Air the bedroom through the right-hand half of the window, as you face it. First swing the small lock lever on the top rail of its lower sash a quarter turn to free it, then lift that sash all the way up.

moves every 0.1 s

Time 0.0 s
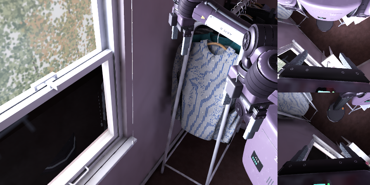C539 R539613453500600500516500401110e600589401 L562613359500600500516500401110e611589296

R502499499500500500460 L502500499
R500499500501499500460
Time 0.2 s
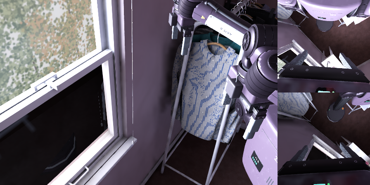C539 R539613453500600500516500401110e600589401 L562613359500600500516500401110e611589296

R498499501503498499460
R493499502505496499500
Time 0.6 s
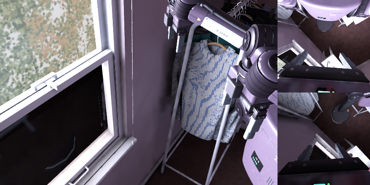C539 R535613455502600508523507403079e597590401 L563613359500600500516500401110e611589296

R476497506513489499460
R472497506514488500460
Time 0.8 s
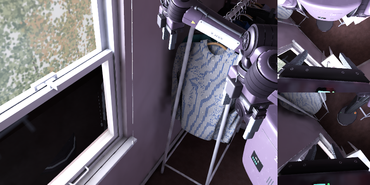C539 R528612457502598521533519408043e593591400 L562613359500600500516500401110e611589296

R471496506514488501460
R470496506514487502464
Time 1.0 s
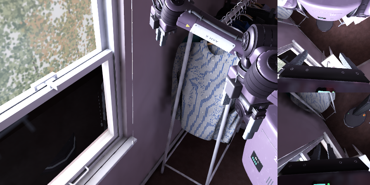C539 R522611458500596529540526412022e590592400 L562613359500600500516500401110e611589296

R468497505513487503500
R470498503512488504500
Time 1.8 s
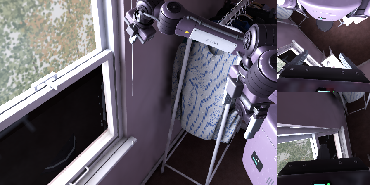C539 R493612460472581552561557445000e591591403 L563613359500600500516500401110e611589296

R460507491507484508500e495502499
R460510488506484508500e494502500
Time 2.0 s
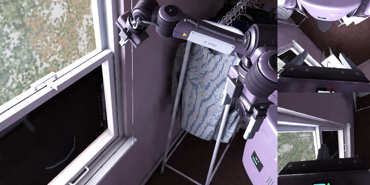C539 R484614458461576552564563456000e591591403 L562613359500600500516500401110e611589296

R461511485504484509500e493502500
R463511482502483510500e492503500
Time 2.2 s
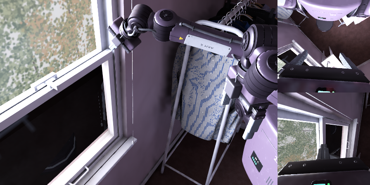C539 R474617454450572548565568466000e589592403 L562613359500600500516500401110e611589296

R465512480501483509500e490504501
R465512477501483509500e487505501
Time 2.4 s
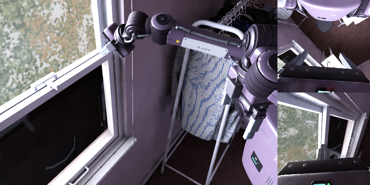C539 R466620450439568542564573475000e587592403 L562613359500600500516500401110e611589296

R464512475500483510500e484507497
R464513473499484510500e480510494
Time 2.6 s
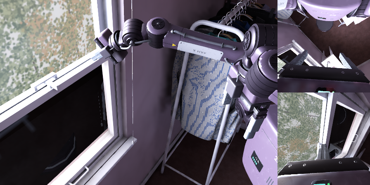C539 R457622444430563533561577482000e584594402 L563613359500600500516500401110e611589296

R465513472499484510500e478512493
R467512471499484510500e477515492
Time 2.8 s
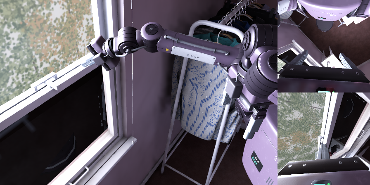C539 R449625438422558524557582489000e580596400 L562613359500600500516500401110e611589296

R469511470499484510500e478514496
R472510470499485510500e479513500
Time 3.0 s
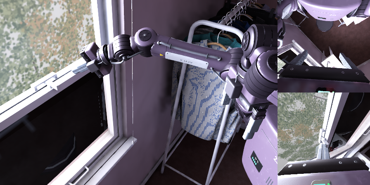C539 R442628431415552514551586495000e576599399 L562613359500600500516500401110e611589296

R477509474499486509500e481511502
R483507479499489507500
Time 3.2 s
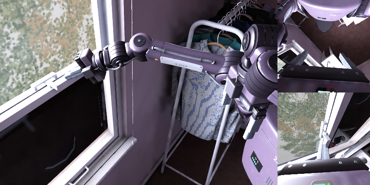C539 R436630426412546505546589499000e572601399 L562613359500600500516500401110e611589296

R488505484499492506500
R492503488499494504500
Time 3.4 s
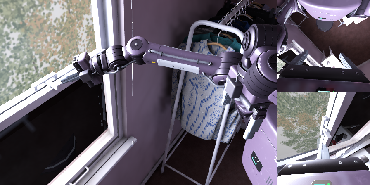C539 R434631423410543500543590501000e570602400 L562613359500600500516500401110e611589296

R496501491499496503500e491507500
R498501494e492508497
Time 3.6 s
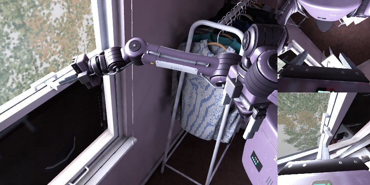C539 R433631422409541497541591501000e569603400 L562613359500600500516500401110e611589296

R500501496500499501500e493507498
R501499498500499501500e495504500
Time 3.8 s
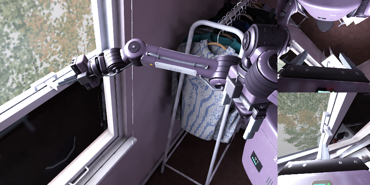C539 R432632421409541497541591501000e568605399 L562613359500600500516500401110e611590296

hold
hold
hold
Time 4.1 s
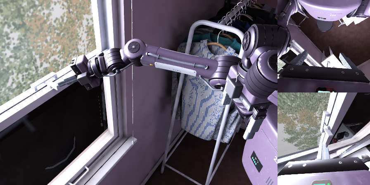C539 R432632421409541496541591502000e568605399 L562613359500600500516500401110e611589296

hold
hold
R503498499
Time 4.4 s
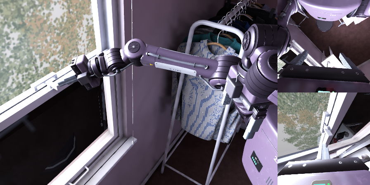C539 R432632421409541496541591502000e568605399 L562613359500600500516500401110e611589296

R504498499
hold
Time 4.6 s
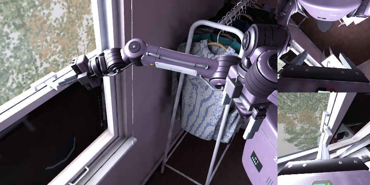C539 R432632421409541496541591502000e568604399 L562613359500600500516500401110e611589296

hold
hold
R498502500
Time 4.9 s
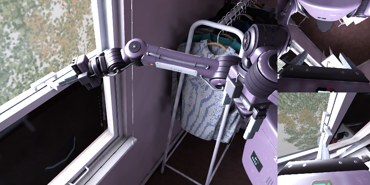C539 R433632421409541496541591502000e569604398 L562613359500600500516500401110e611589296

R493505500
R489508500
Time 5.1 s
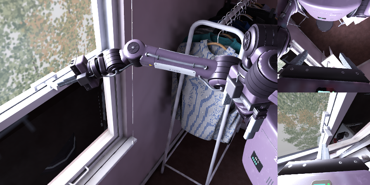C539 R431633421409541496541591502000e567605399 L563613359500600500516500401110e611589296

R487510500
R487511500e483514504
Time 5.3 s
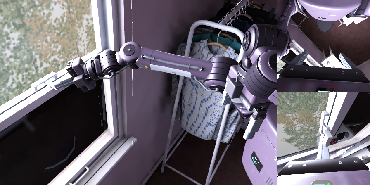C539 R427636421409541496541591502000e564607401 L562613359500600500516500401110e611589296

R488509500e483516502
R491507501e485514503
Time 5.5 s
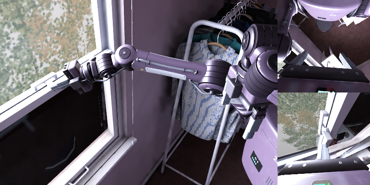C539 R425637421409541496541591502000e561610401 L562613359500600500516500401110e611589296

R494506502e488510505
R499504505e493505506
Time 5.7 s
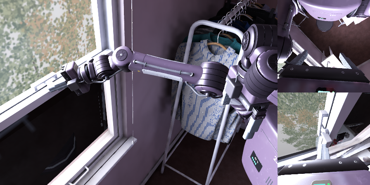C539 R422640422409541496541591502000e559612401 L562613359500600500516500401110e611589296

R505503509
R509501510
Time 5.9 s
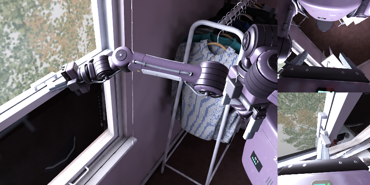C539 R422640424409541496540591502000e559612402 L562613359500600500516500401110e611589296

R510500511
R509500511
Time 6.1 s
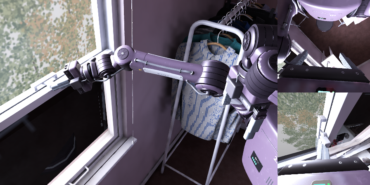C539 R424640426409540496540591502000e560611402 L562613359500600500516500401110e611589296

R508500512
R506499513
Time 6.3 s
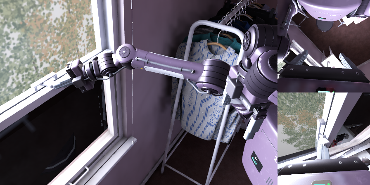C539 R425641428409541496541591502000e560610403 L562613359500600500516500401110e611589296

R504499513
R502499513
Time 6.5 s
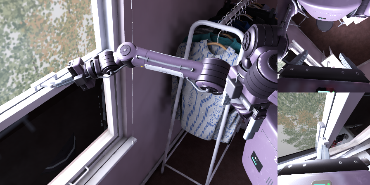C539 R426641430409541496541591502000e560610404 L562613359500600500516500401110e611589296

R501499514
R499499514
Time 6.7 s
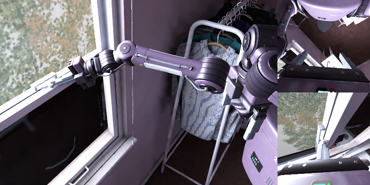C539 R426641433409541496541591502000e559610406 L562613359500600500516500401110e611589296

R498499512e491508507
R498499510e491509504
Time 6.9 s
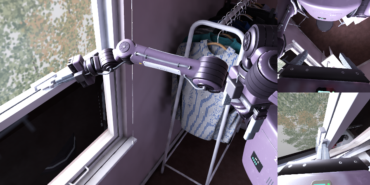C539 R425641435409541496541591502000e558611407 L563613359500600500516500401110e611589296

R499499507e493508503
R503499505
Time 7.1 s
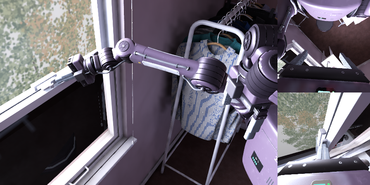C539 R425640436409541495541591502000e557612407 L563613359500600500516500401110e611589296

R508499504
R517499500
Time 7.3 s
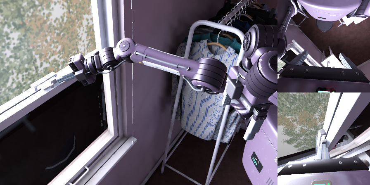C539 R426641437409541496541591502000e558611406 L562613359500600500516500401110e611589296

R525497495
R529495492e518488485
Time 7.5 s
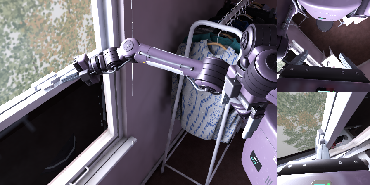C539 R431641437409541496541591501000e562609402 L562613360500600500516500401110e611589296

R529496491e519487491
R521497492e514490496
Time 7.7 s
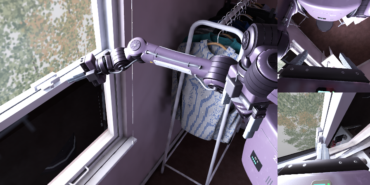C539 R437640435409540496540592501000e567605400 L563613359500600500516500401110e611589296

R512499495e508494500 L501500499
R505501499
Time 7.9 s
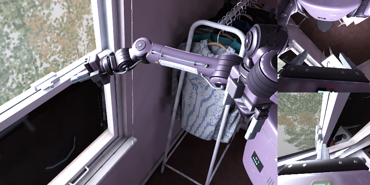C539 R440639434409540496540592502000e569604399 L563613359500600500516500401110e611589296

R501501501
hold
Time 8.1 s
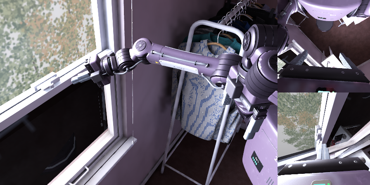C539 R440640434409540496540591502000e569604399 L562613359500600500516500401110e611589296

hold
hold
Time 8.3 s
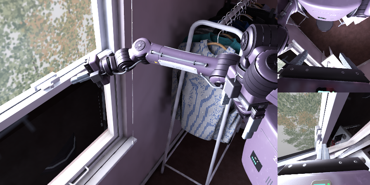C539 R439640434409541496541591501000e569604399 L562613359500600500516500401110e611589296

hold
R503498498
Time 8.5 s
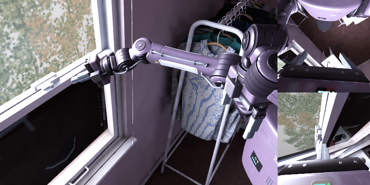C539 R440640434409541496541591502000e569603399 L562613359500600500516500401110e611589296

R503498497
hold
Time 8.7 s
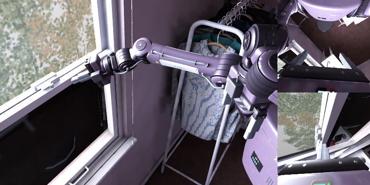C539 R440639434409541496541591502000e570603399 L563613359500600500516500401110e611589296

hold
hold
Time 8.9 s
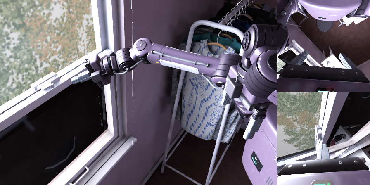C539 R440639433409541496541591502000e570603399 L562613359500600500516500401110e611589296

hold
hold
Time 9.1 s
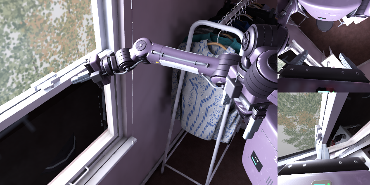C539 R440639434409541496541591502000e570603399 L562613359500600500516500401110e611589296

R502502499e497505501 L502503499e498504501
R502507499e497511501 L502508499e498510501
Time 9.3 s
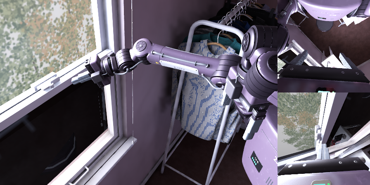C539 R440640433409541496541591502000e570604399 L562614359500600500516500401110e611590296

R501514499e497516501 L502514499e497516501
R501518499e497520501 L501519499e497519501
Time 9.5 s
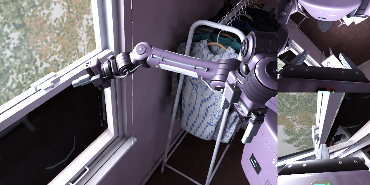C539 R440644433409541496541591502000e570607399 L563618359500600500516500401110e611593296

R501523500e497522501 L501523499e499520501
R502524500e497522500 L502524499e499520501
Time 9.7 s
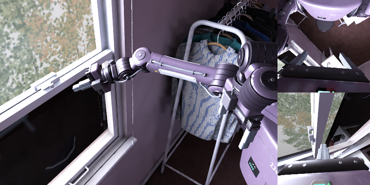C539 R440650434409541496541591502000e569612399 L562623359500600500516500401110e611597296

R503521499e497522500 L502521500e498520501
R502517499e498521501 L502519499e497520501
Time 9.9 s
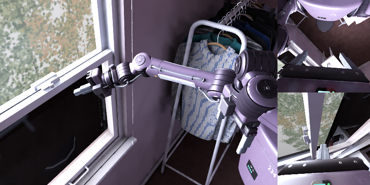C539 R440655433409541496541591502000e569616398 L562628359500600500516500401110e612602296

R502518499e497521501 L503519499e497520501
R502517499e498521501 L502518499e497520501
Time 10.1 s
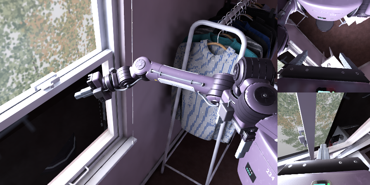C539 R440658434409541496541591502000e569621398 L563632359500600500516500401110e612606296

R502518499e498521501 L501519499e497520501
R501519499e497521501 L501520499e498520501
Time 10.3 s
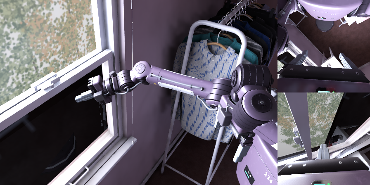C539 R440664433409541496541591502000e569625398 L562637359500600500516500401110e612611296

R501518499e497521501 L502519500e497520501
R502517499e498521501 L502518500e497520501
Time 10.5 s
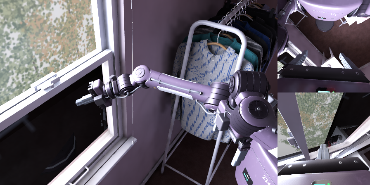C539 R440668433409541496541591502000e569630398 L562641359500600500516500401110e612615296

R502518500e498521501 L502518499e497520501
R502518500e498521502 L502518499e498520500
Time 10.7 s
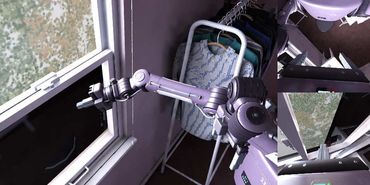C539 R440672434409541496541591502000e569634398 L562646359500600500516500401110e611619296

R502519499e498521501 L502520499e498520501
R502518499e498521501 L502519499e497520501
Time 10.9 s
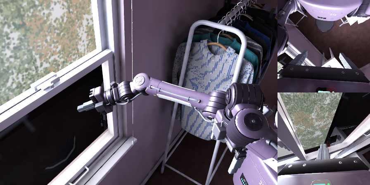C539 R440677433409541496541591502000e569638398 L563650359500600500516500401110e612624296

R501518499e498521501 L502518499e497520501
R501516500e498521501 L501517499e497520501
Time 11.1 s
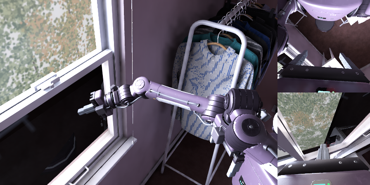C539 R440681433409541496541591502000e569643398 L563654359500600500516500401110e612628296

R502513499e499520502 L501514500e496521501
R502508499e499515502 L502509500e496516501
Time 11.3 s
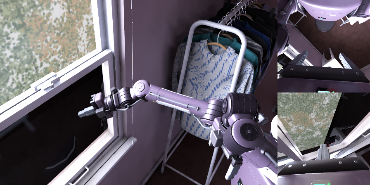C539 R440684433409541496541591502000e570647399 L562657359500600500516500401110e611633296

hold
hold
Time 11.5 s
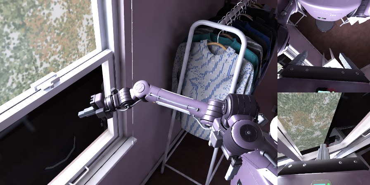C539 R440684433409541496541591502000e570649399 L562658359500600500516500401110e611635296

hold
hold
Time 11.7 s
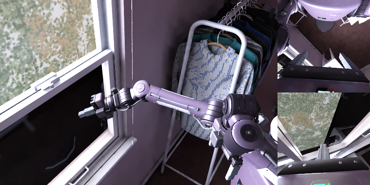C539 R440684433409541496540591502000e570648399 L563658359500600500516500401110e611634296

hold
R501506499499500500534
